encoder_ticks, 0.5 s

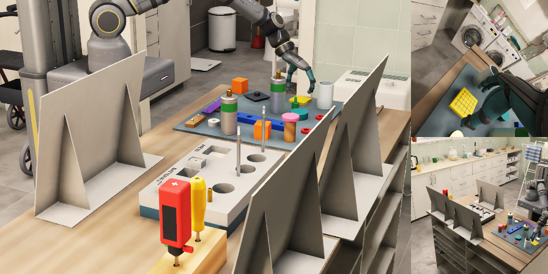R joints -39 60 7 67 -55 43 90, 540 342 58, -1 -1 -100, 98 -19 -1, 67, tips 13 -1 104, 18 79 105, 3 79 105. Torso joints 583. Base. Camera 1144 -1468 689, -43 82 -39, 89 46 -1
1604,2734,2123,2805,1424,2536,3073,67,13,-1,104,18,79,105,3,79,105,583,0,0,2048

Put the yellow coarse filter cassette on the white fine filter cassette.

1598,2773,2112,2779,1416,2516,3086,68,13,-1,104,18,79,105,3,79,105,583,0,0,2048
